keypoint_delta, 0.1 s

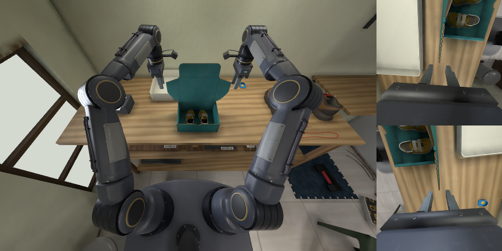R 249 422 568, -4 100 0, 0 0 100, 32. L -142 421 569, 4 100 0, 0 0 -100, 32. Base. Camera 629, 0 82 58, 100 0 0

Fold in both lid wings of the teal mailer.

R477510501501500509501500493 L523511500501500509501499493
